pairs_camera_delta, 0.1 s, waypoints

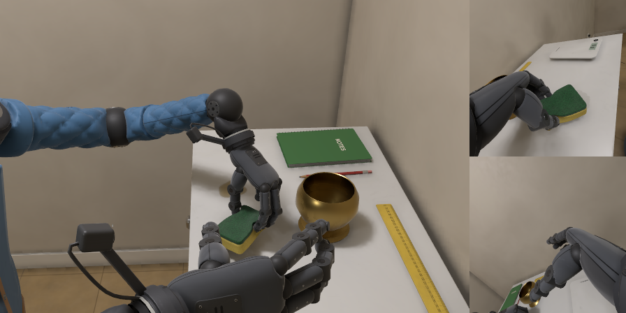R 31 83 518, 26 -32 91, 96 3 -27, 96, tips 17 -13 122, 29 106 124, 6 107 125, -18 107 121. L 29 119 945, -12 94 32, -80 -29 53, 39, tips 17 -15 124, 26 -71 125, 6 -70 126, -13 -40 65. Camera 671, 0 -84 -55

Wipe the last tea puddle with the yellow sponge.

R: position x=+1 y=+1 z=+0 | L: position x=+8 y=-53 z=+83 rotation rx=-0.1 ry=-0.1 rz=+0.2 grip=-16 thumb thumb_x=+0 thumb_y=-9 thumb_z=+0 index index_x=+0 index_y=+4 index_z=+0 middle middle_x=+0 middle_y=+4 middle_z=-1 ring ring_x=+0 ring_y=+0 ring_z=+0
